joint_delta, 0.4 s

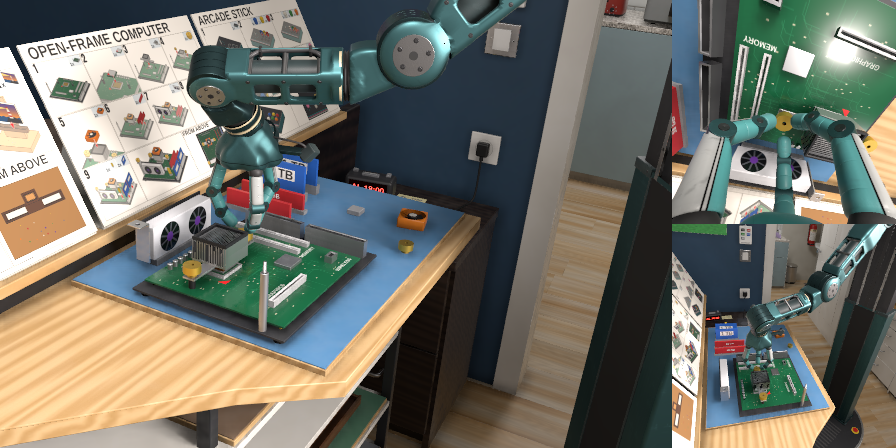R joints 5 38 47 -33 -108 -57, 529 -95 89, 0 0 -100, 66 75 0, 24, tips 0 -19 151, 16 9 151, -20 11 152. Torso joints 825. Base. Camera 478 946 563, -8 -91 -41, -100 5 7

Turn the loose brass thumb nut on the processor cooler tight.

R500498514498490492504t500497502i504502502m500501500
